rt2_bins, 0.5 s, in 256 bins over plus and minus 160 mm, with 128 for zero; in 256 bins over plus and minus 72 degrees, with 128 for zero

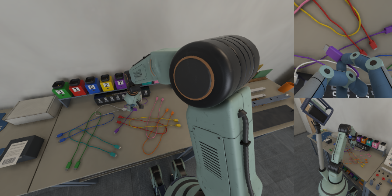R 452 198 110, 2 13 -99, 11 98 14, 13, tips 0 28 102, 8 1 144, -7 1 144. Base. Camera 60 192 644, 64 -16 -75, -24 -97 0

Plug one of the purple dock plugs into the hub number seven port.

0 157 112 118 117 128 203 255 128 128 128 128 128 128 128 128 128 128 128 128
